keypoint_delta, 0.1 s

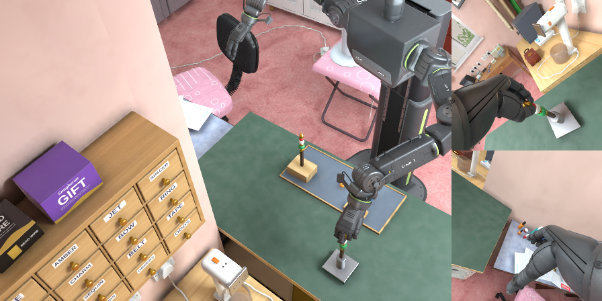R -89 1117 1450, 0 100 0, -84 0 -54, 81, tips 13 -10 103, 18 89 104, 3 90 105, -11 90 102, -24 88 86. L 176 1221 683, 1 100 1, 60 -1 80, 5, tips 15 -32 103, 20 -49 104, 4 -52 105, -9 -33 51, -18 -33 45. Base. Camera 1433, -11 76 65, 99 14 0

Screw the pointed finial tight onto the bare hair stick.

R500500500 L501499499502500486496499510t499481491i499508496m500511495r500500498l500499498 B500500500
